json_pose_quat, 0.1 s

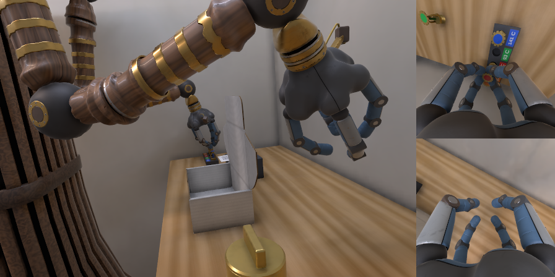R 660 -367 208, 53 31 -79, -13 -89 -43, 46, tips 0 -33 179, 33 0 179, 0 33 179, -33 0 179. L 489 353 72, 30 8 -95, -54 -80 -24, 10, tips 0 14 177, 14 0 175, 0 -15 177, -14 -1 177. Base. Camera 376 -777 319, 9 98 -19, 99 -11 -11
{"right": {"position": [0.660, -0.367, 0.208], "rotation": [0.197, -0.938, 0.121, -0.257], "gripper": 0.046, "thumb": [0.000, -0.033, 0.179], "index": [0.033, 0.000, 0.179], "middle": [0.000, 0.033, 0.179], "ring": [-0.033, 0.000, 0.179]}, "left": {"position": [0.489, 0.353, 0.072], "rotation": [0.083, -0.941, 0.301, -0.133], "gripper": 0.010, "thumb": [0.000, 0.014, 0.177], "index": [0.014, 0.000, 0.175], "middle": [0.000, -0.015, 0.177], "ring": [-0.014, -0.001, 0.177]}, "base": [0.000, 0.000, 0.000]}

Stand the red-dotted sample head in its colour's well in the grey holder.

{"right": {"position": [0.659, -0.367, 0.208]}, "left": {"position": [0.490, 0.353, 0.070], "rotation": [0.096, -0.940, 0.303, -0.127], "gripper": 0.000, "thumb": [0.000, 0.009, 0.174], "index": [0.009, 0.000, 0.173], "middle": [0.000, -0.008, 0.173], "ring": [-0.008, 0.004, 0.174]}}
